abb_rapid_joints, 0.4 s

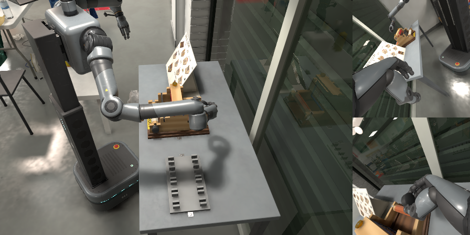R joints -27 51 39 86 115 -67 7, 390 -570 242, 31 83 -46, 90 -41 -14, 27, tips 18 25 123, 26 71 125, 6 66 124, -14 43 56. L joints 34 73 -39 73 122 -83 -103, 516 416 182, 8 -9 -99, 16 98 -7, 52, tips 17 -12 124, 27 -81 125, 6 -81 125, -13 -40 66. Torso joints 785. Base. Camera -321 -1236 1105, 45 56 -70, 78 -63 0
T_ROB_R: MoveAbsJ [-26.9,50.8,38.6,86.3,114.9,-67.3,6.5], vmax, fine, tool0;
T_ROB_R: g_MoveTo 26.7;
T_ROB_R: Set_thumb [18.2,25.0,122.7];
T_ROB_R: Set_index [25.7,70.5,124.6];
T_ROB_R: Set_middle [5.6,65.7,123.7];
T_ROB_R: Set_ring [-13.6,43.1,56.0];
T_ROB_L: MoveAbsJ [34.0,72.6,-39.3,73.2,122.3,-82.6,-103.4], vmax, fine, tool0;
T_ROB_L: g_MoveTo 52.1;
T_ROB_L: Set_thumb [16.8,-12.5,123.7];
T_ROB_L: Set_index [26.7,-81.2,124.7];
T_ROB_L: Set_middle [5.6,-80.9,124.7];
T_ROB_L: Set_ring [-13.1,-40.2,66.2];
Set_torso [784.6];
Set_base [0.0,0.0,0.0];

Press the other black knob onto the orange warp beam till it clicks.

T_ROB_R: MoveAbsJ [-18.0,47.5,35.2,67.4,115.5,-70.9,2.2], vmax, fine, tool0;
T_ROB_R: g_MoveTo 11.7;
T_ROB_R: Set_thumb [25.0,73.9,95.8];
T_ROB_R: Set_index [22.6,40.1,112.4];
T_ROB_R: Set_middle [5.6,43.5,112.6];
T_ROB_R: Set_ring [-13.4,42.7,56.4];
T_ROB_L: MoveAbsJ [34.1,72.5,-39.3,73.2,122.2,-82.6,-103.4], vmax, fine, tool0;
T_ROB_L: g_MoveTo 51.9;
T_ROB_L: Set_thumb [16.7,-12.6,123.7];
T_ROB_L: Set_index [26.7,-81.4,124.7];
T_ROB_L: Set_middle [5.6,-80.8,124.7];
T_ROB_L: Set_ring [-13.4,-40.2,65.6];
